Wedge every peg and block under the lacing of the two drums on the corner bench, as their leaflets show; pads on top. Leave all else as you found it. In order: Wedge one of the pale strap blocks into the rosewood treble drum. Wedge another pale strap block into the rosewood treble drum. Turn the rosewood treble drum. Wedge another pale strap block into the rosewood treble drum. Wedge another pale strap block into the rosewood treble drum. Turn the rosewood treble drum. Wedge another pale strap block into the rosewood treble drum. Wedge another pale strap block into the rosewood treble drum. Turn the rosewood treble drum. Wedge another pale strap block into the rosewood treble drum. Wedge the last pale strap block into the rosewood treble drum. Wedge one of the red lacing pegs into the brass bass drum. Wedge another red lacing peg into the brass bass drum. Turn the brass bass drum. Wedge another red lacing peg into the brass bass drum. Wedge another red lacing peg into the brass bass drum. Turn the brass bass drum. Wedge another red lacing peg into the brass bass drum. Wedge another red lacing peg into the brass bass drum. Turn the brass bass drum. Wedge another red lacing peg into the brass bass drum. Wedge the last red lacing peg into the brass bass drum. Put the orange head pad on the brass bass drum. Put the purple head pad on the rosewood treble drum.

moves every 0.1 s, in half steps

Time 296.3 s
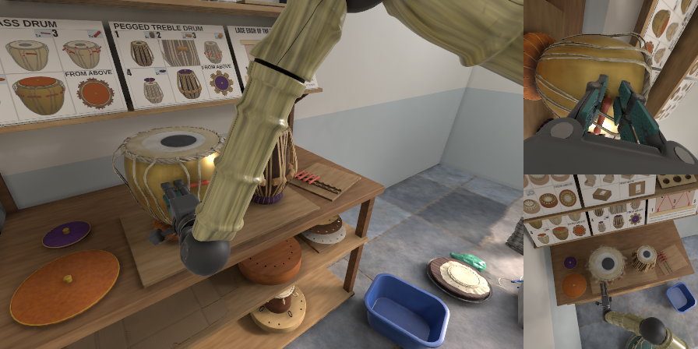C527 R447585389450499587502400500022e530478351

hold
R509498482
R524498460
R530494443498502506500
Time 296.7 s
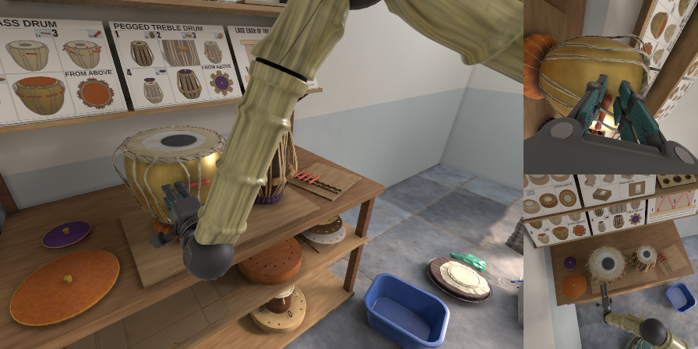C527 R449585385449500586501400500022e530477349

R529492434498506512500e497496480
R509492452494514523500
R486492480488522538534
R472490496485526546500
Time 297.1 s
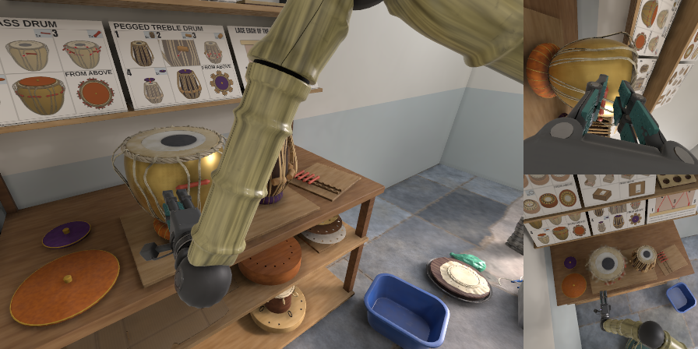C527 R451583375458496591519402505022e528479347

R468490499484528548500
R469488497484528548500
R469488497484526548500
R468490501487524546500
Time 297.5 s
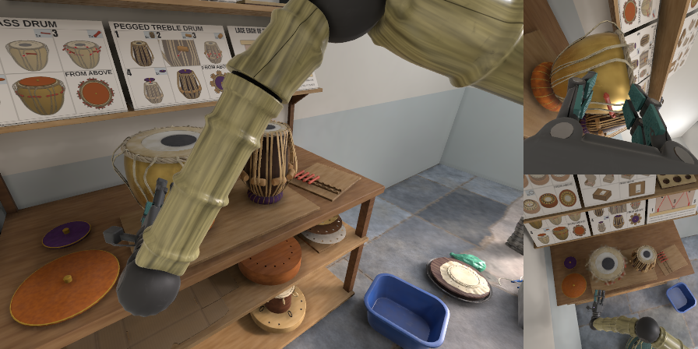C527 R445581375477497597550414509056e526488349

R467490503487526546500
R469490503485526546500
R469490503485524546500
R469492503487524546500
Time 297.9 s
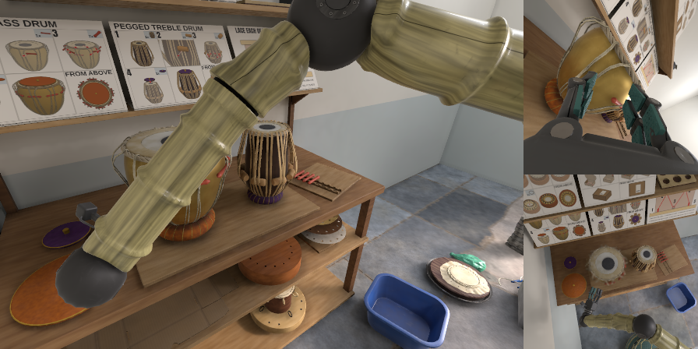C527 R438578375499505600581441503056e523497351

R468492505486524548500
R468492505484524548500
R468490505485524546500
R469492508485524546500
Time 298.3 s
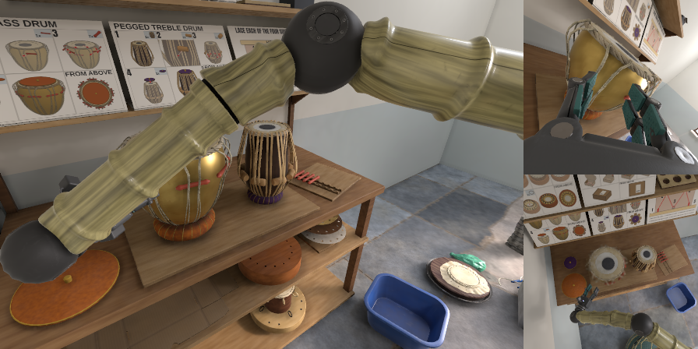C527 R430577376515519597596473491056e522505352

R469494508485524546500
R474494507487522540500
R480494503491516531500
R489496502496508518500
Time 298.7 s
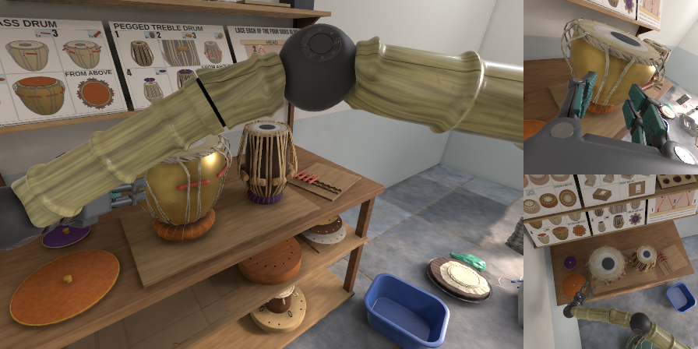C527 R425576378523534591597500475056e520511351

hold
hold
R501500498
hold
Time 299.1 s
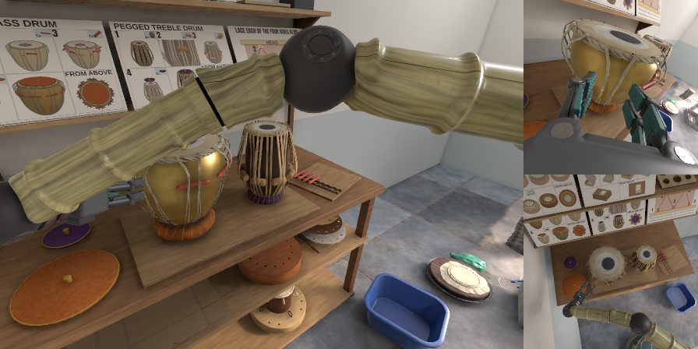C527 R424575378523535591597503474056e520511351

hold
R500500500
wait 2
R507506511
R510512525
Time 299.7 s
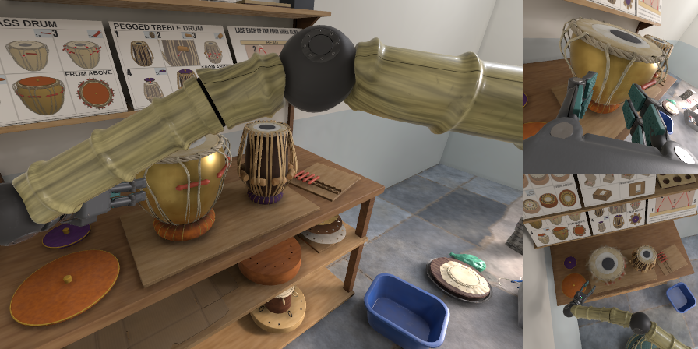C527 R425576380523535591597502475056e521511352

R512514532
R510514531
R509512527
R508510524
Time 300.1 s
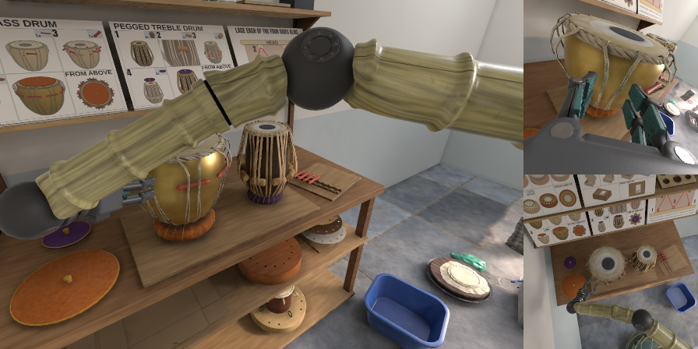C527 R427579385523535591597502475056e522511357

R504506517
hold
hold
R499498497500500500460
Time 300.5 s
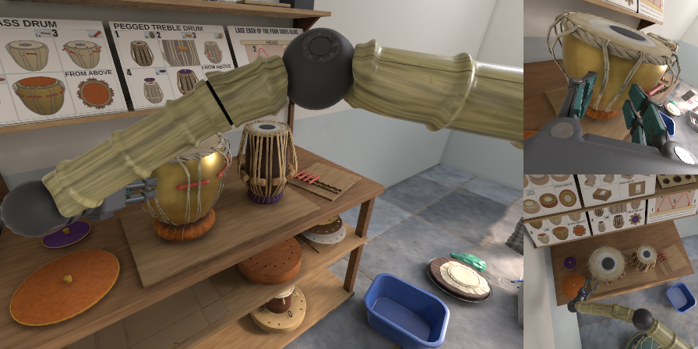C527 R427580388523535591597502475055e522511358

hold
hold
hold
R504500500500498500500
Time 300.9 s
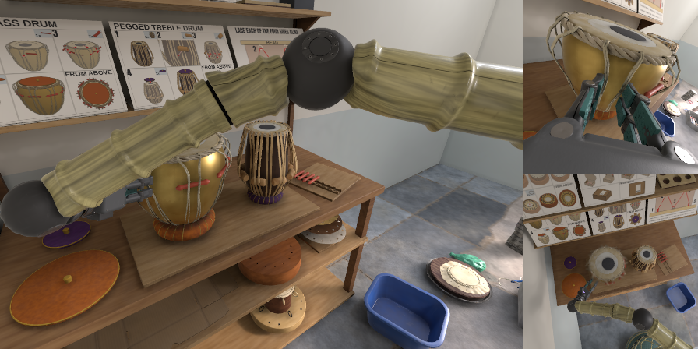C527 R427580388523535591597503475031e522511358

R518500498500488500500
R534500495499476497500
R549500495498468495500
R555500497498466493500
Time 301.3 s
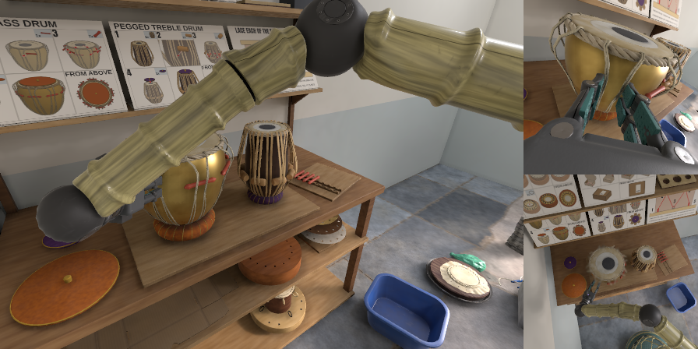C527 R434580387504534594600503494032e528500366

R556500499499466491500e548434560
R554502503499466491500
R555502508499466491500
R556502510501466492500
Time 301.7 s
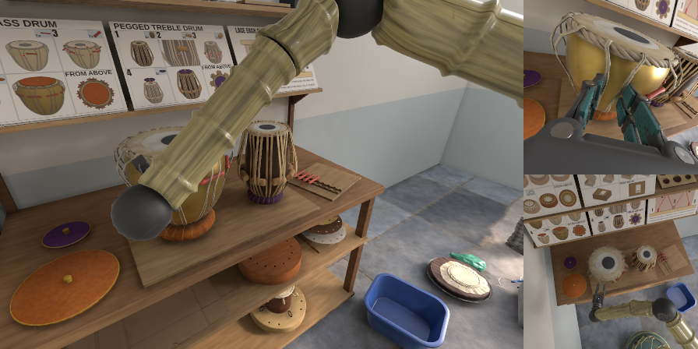C527 R444580387482534592598500519032e539485379

R556502515501466492500
R555502518503466493500
R555502525503466493500
R550502525503466493500
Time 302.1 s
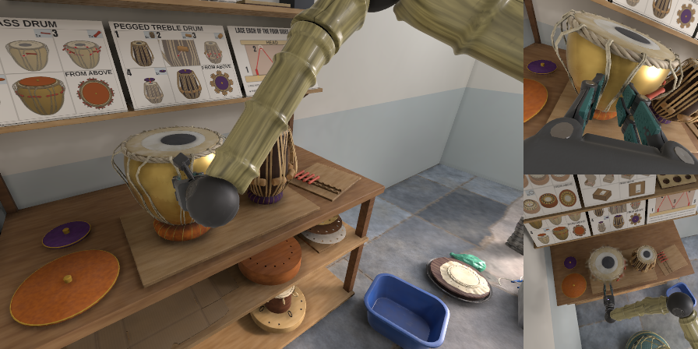C527 R457580391455534582587497549032e551475390

R549500529504466495500
R549500533504466495500e569474556
R547500539504466495500e576480560
R544500542503466497500e578484559
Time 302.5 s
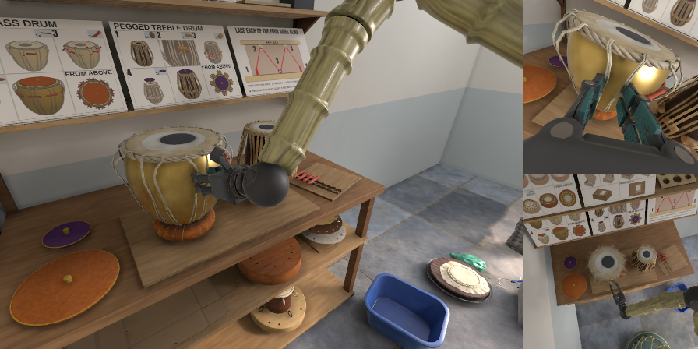C527 R467580398434534567570496571032e567469402

R541502545503466497500e582488560
R538502548503466497500e588494562
R534500551503466499500e594500563
R532502552503466499500e600508563
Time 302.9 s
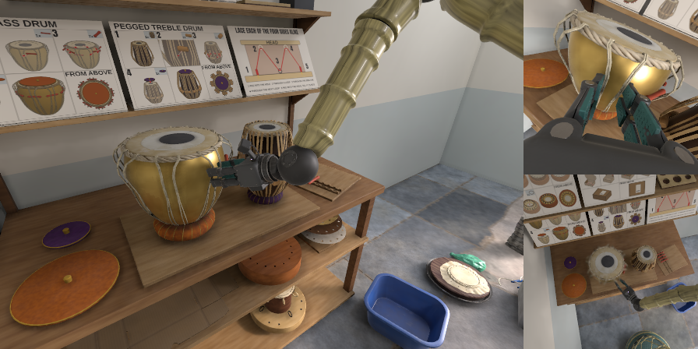C527 R475580407418534546548497588032e587468417

R528502555503466499500
R523502558504466500500
R518500554504468500500
R514500548504474500500
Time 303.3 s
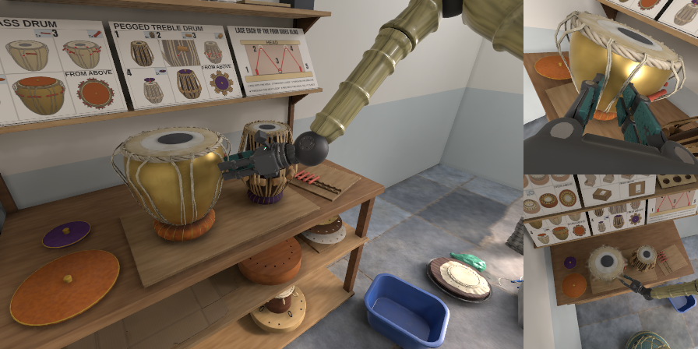C527 R480580417409534522523497597032e610474430

R510502531504488500500
R504500517
hold
hold
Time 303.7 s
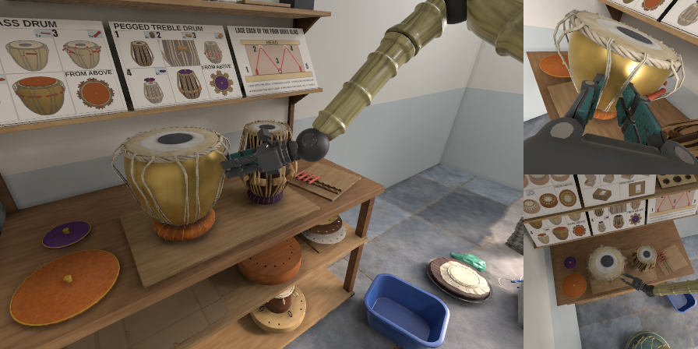C527 R480580420408534519519497598032e617477433

hold
hold
R499500504506502500500
hold
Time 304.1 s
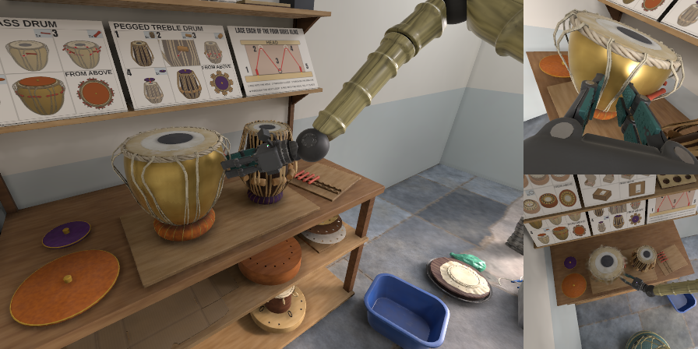C527 R480580420408534519519497598032e617477433

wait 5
R499500504504502500524
hold
hold
hold
hold
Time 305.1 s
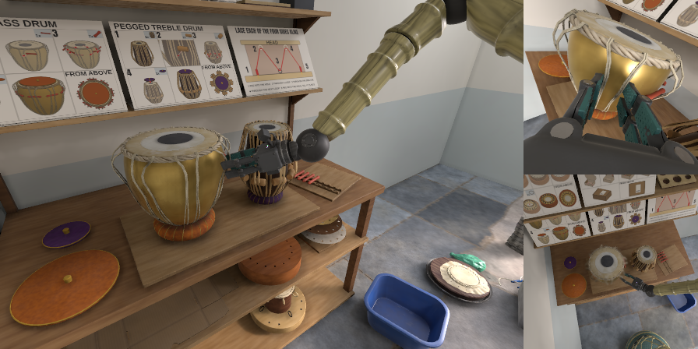C527 R480580420408534520519496598044e617477433

R500498500
R503496499
R522490493
R545484489
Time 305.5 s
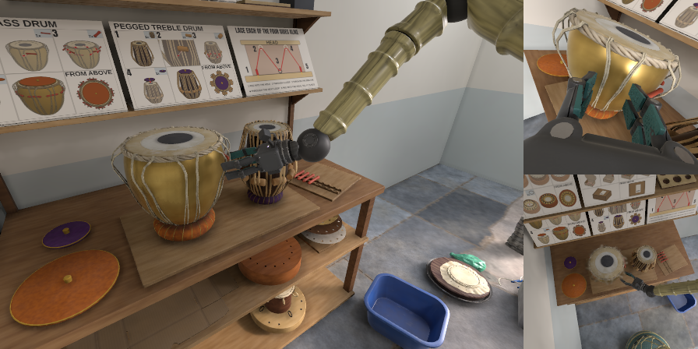C527 R482580420408534520520494598056e618475433

R566480490501500498500e564484505
R579482493502498494500e576480503
R585502512509498488500e572472497
R588522533514496480465
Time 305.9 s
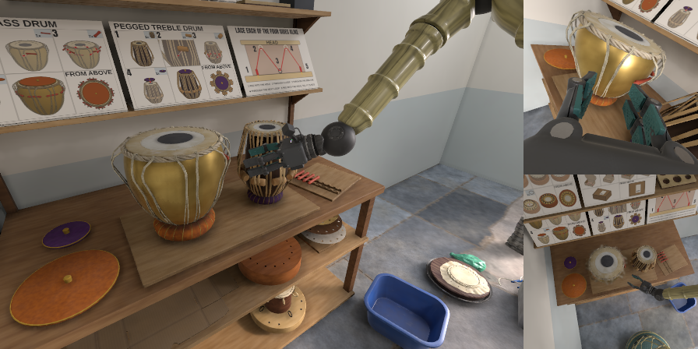C527 R499577420409537521519490598056e633471433

R588536544515494476500
R588538550516494474500
R587542554517492470500
R583542557520492469500
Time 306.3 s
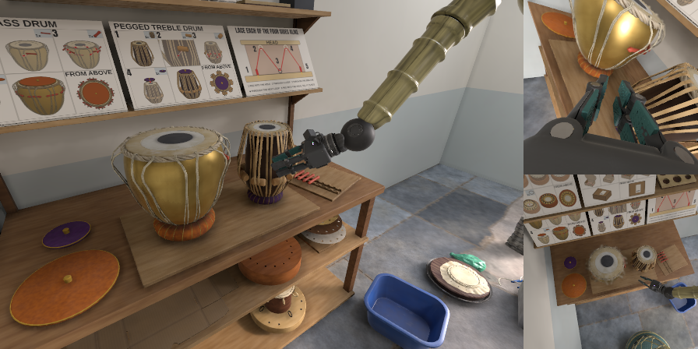C527 R518585431417551521510476596021e642463429

R581542558521490467500e498456471
R580544562521490467500
R576544566521488465500
R572546570522486463500
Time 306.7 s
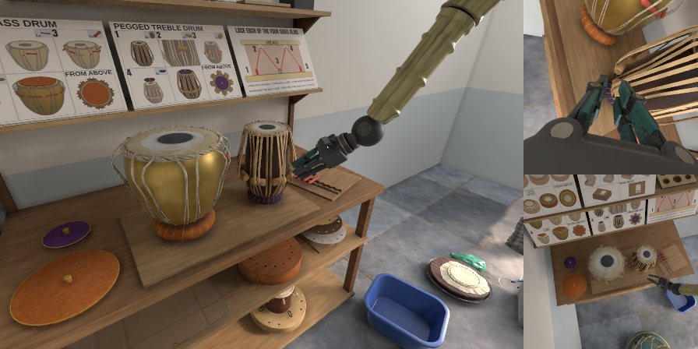C527 R536594444428565524495460592021e641455424

R565548571520484463500
R559550575520484465500
R555550582520482465500
R548552584518482464500
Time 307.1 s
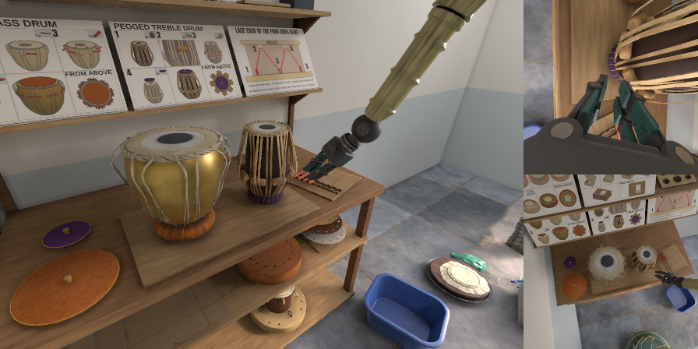C527 R547604458442577526475452584021e632454422

R540552587517480466500
R533552589516478468500
R526550591516478470500
R517550592515478471500
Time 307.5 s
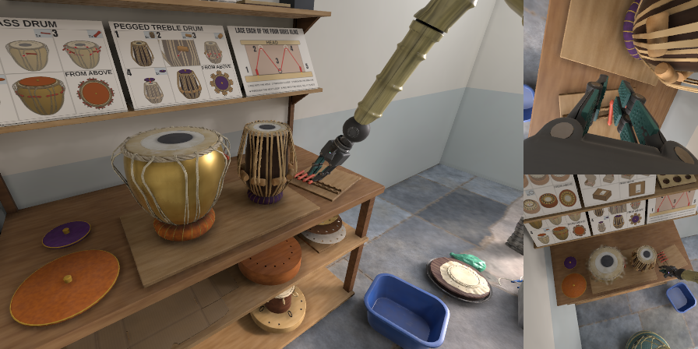C527 R555615477457586528450452572021e624461426

R509542578511480476500
R506532560509486482500
R503516533505492491500
hold
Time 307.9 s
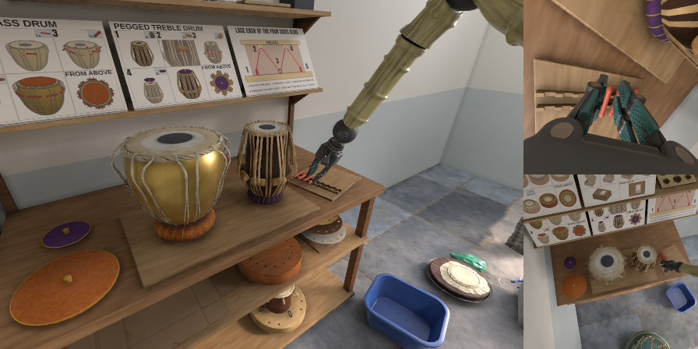C527 R558624493468590529434457561021e622470431

R499496497
hold
hold
hold
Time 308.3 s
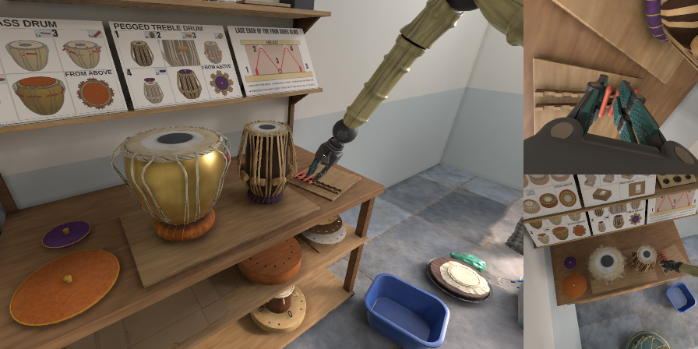C527 R557624493467590529434456561021e622470431

R500500500
R500498500
hold
hold
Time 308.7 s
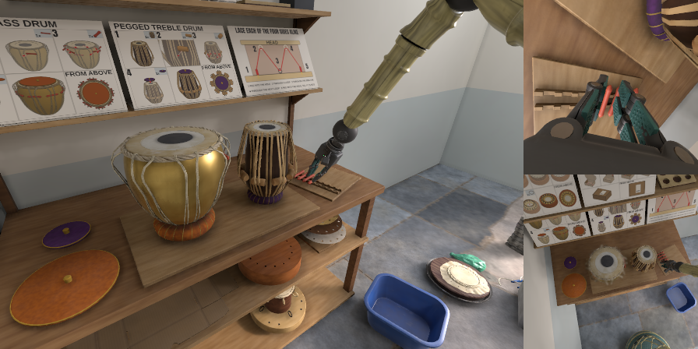C527 R557624493467590529434456561021e622470431

hold
R493514506500502500500
R488530510
R487536512501502498500
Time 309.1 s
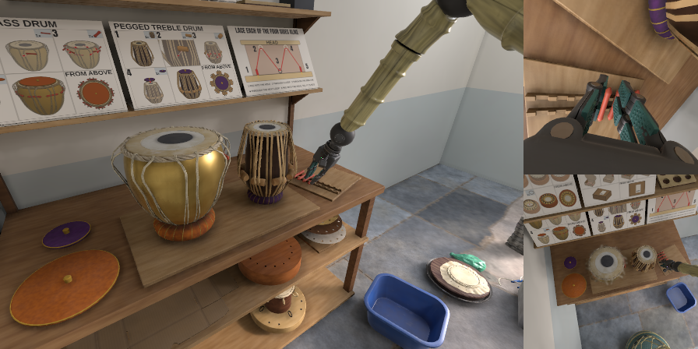C527 R556628495468590529434456561021e620474432

R489534513
R488530510
R491526507
R494516504
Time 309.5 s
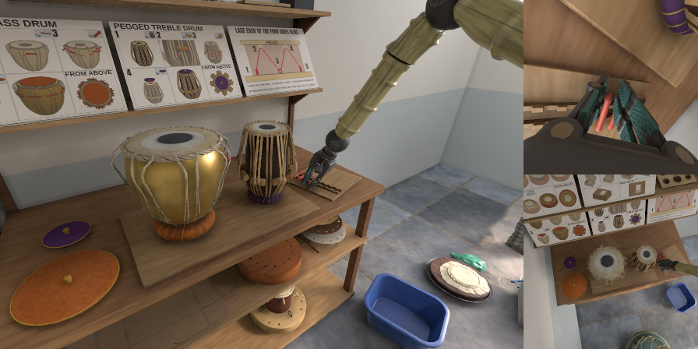C527 R553635497469590530434457562021e616480434

hold
hold
R501496498
hold
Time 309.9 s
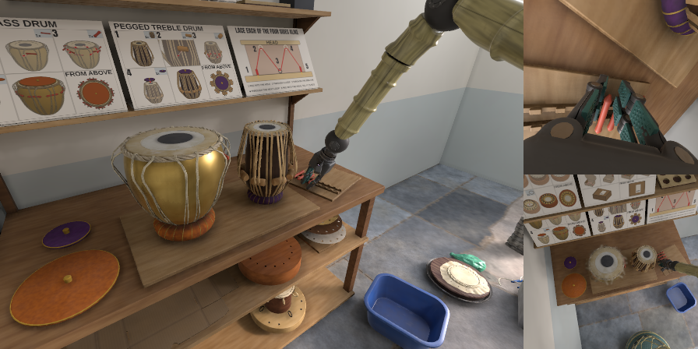C527 R553635497468590530434457562021e615481435

hold
R500498500500500500479
R501498498
hold
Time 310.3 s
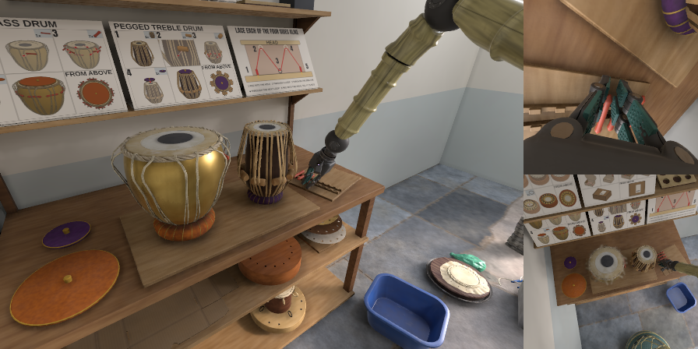C527 R553635497468590530434457562014e615481435

hold
R500484500
R499458497
R499438480500500504500
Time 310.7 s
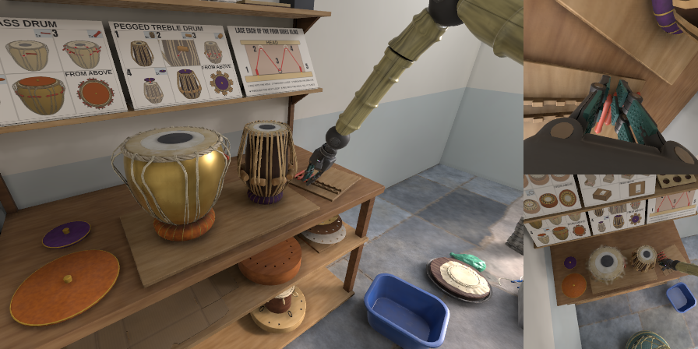C527 R553630497468590530435456561014e617478434

R499430451500496513500
R500436425499492519500
R498448408501490522500
R491456398501490526500e539454480
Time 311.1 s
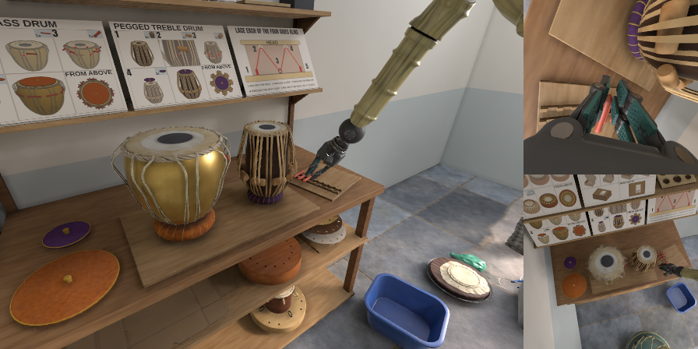C527 R553617480454584528438446558014e625465429

R483456396500490528500e544464484
R480456399500492528500e538474489
R474456398501492530500e531480490
R466458402503492531500e522486493
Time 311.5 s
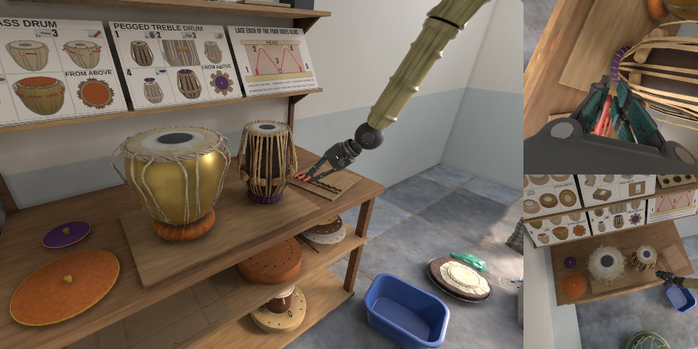C527 R549607458435571526448433553014e631457425

R456458405504492529500e510494495
R447458408506492530500e494498498
R441458412509492529500e481502499
R435458416509492527500e470506500
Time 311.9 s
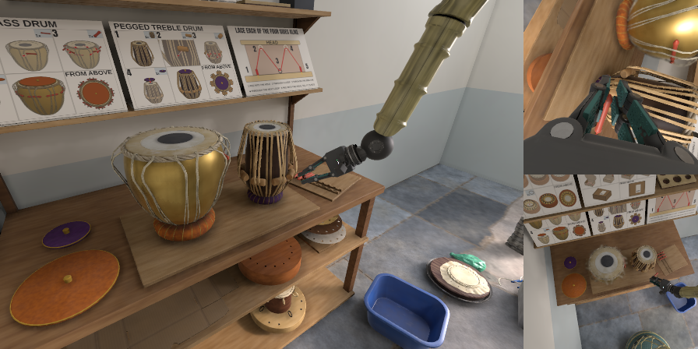C527 R537598439421555526461421547014e629455423

R430460419512492526500e460510500
R426462423514492525500e448514498
R421462426517492523500e434514493
R418464429519492522500e425514489
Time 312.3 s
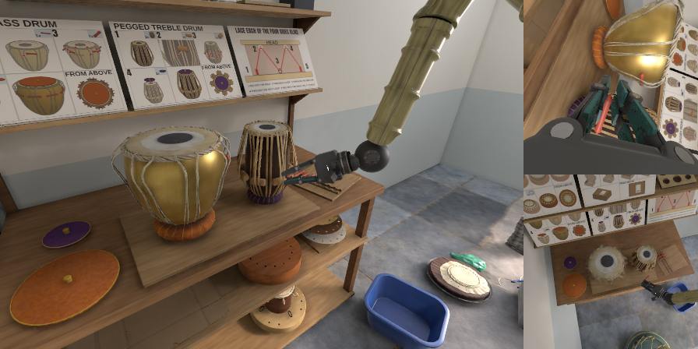C527 R521590423411538526473411536014e617456421

R416464434522492521500e418518486
R413464436524494522500e413520482
R412466439524496522500e410522477
R411468441524498522500e408526472
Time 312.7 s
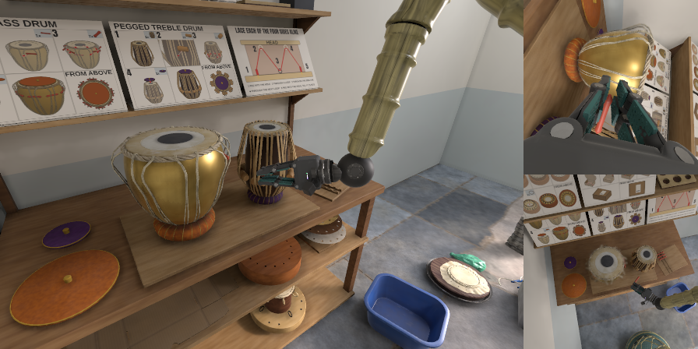C527 R502582409406519528486403518014e598460417

R410468443526498522500e406526467
R419472448523498519500e418526469
R432476458520498516500
R457484473513498511500
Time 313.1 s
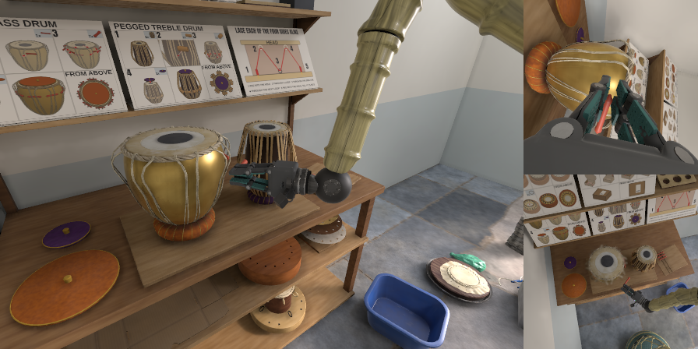C527 R486577399404502528499400503014e580464410

R481494487
hold
hold
R500498500
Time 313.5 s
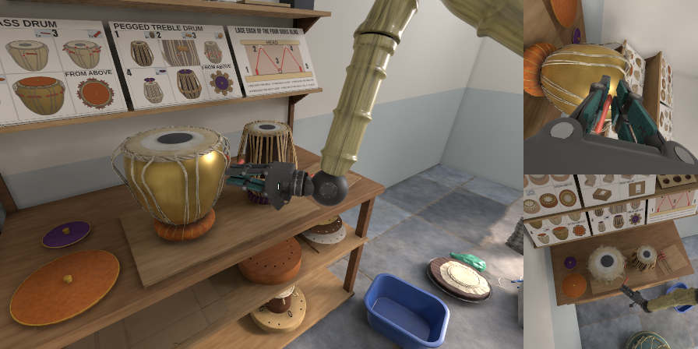C527 R485577398404500528500400502014e578465409

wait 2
R500498500
hold
R502498501
hold
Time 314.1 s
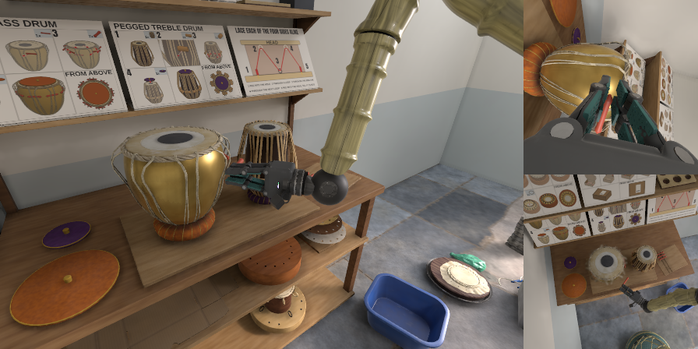C527 R485576398404500528500400502014e578465409

hold
R487500482502502501500
R475500465
R465498457e466504477
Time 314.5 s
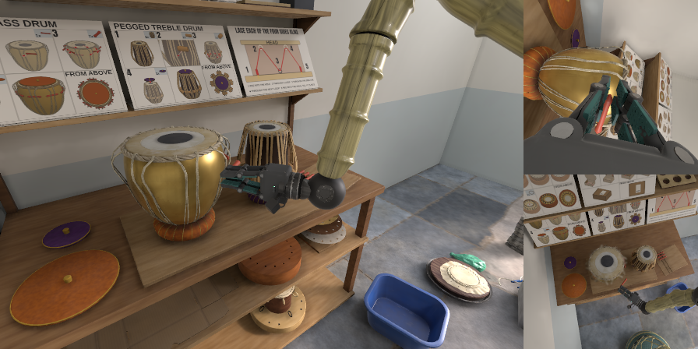C527 R481576393404500529500400501014e575465406

R461498460e471506481
R460500470
R459502483
R463500497
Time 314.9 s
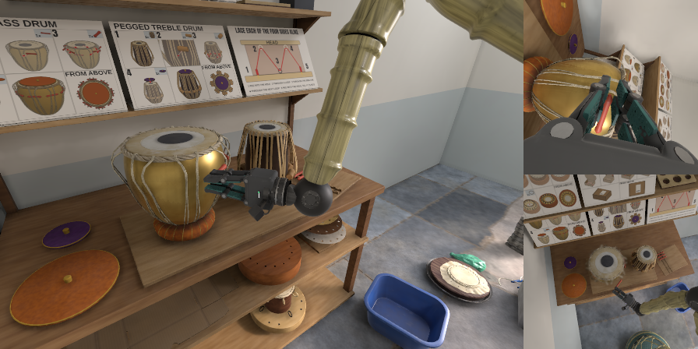C527 R472576388404500529501400501014e568467402

R472500507
R487500519
R500500528e514502514
R509502538e522500521
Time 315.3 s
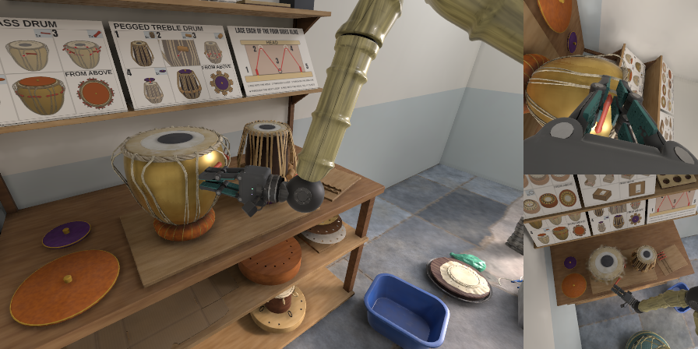C527 R470577393404500529500400501014e568467402

R515502546e526500522
R515502551e526500522
R515504551e526502522
R513508545e520506520
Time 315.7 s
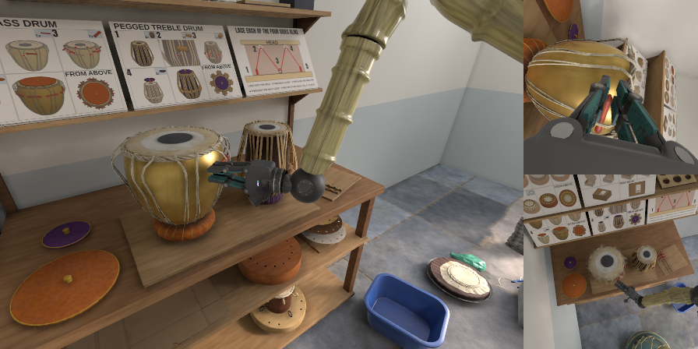C527 R473577404404500529500400501014e574468407

R510512536e513510518
R505518521e503514514
R500522511
R499526504
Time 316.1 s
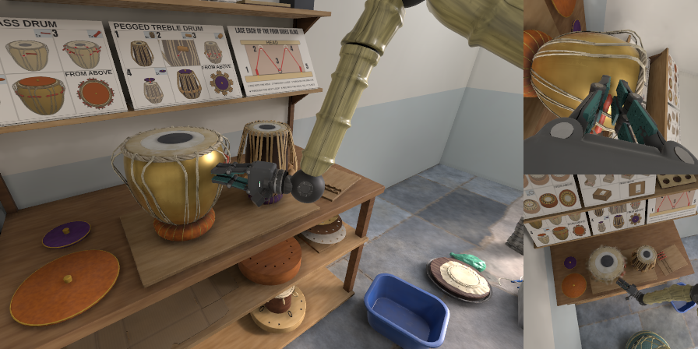C527 R474582408404500529500400501014e575471410

R497524501
R496514499
hold
hold
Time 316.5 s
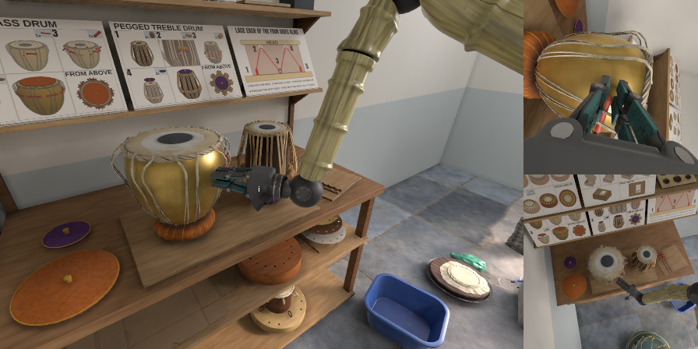C527 R473584408404500529501400501014e573474410

hold
hold
R499500497
hold
hold
hold
hold
R501500498
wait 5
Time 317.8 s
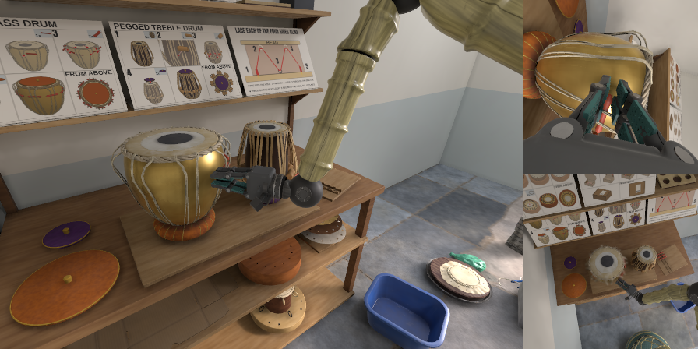C527 R473584408404500529500400501014e573474410

hold
hold
hold
hold
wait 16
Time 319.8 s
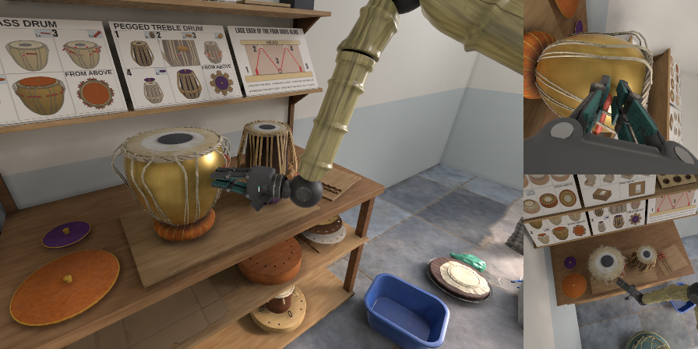C527 R473584408404500529500400501014e573474410

hold
hold
hold
hold
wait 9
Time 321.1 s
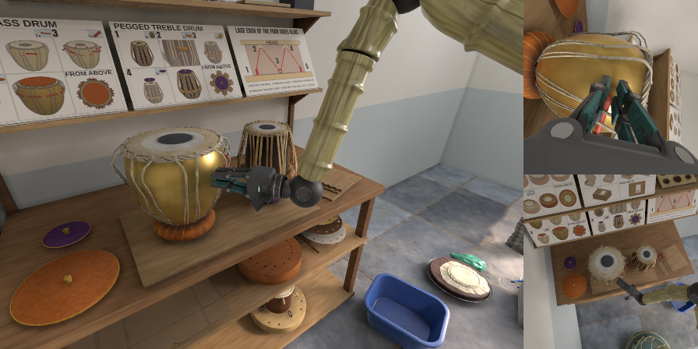C527 R473584408404500529500400501014e573474410

hold
hold
hold
hold
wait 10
